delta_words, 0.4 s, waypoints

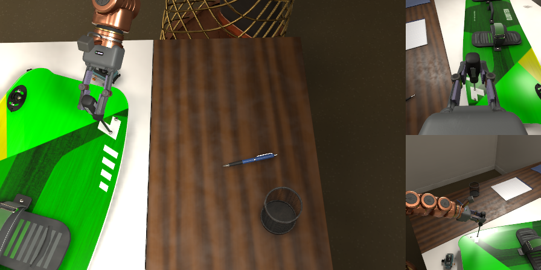R -244 866 518, -26 52 -81, -95 0 30, 27. Camera 1082, -1 89 46, 100 1 0

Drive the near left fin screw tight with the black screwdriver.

R right 1 down 2 away 1 tipaway 1 cw 20 tipleft 2 close 26
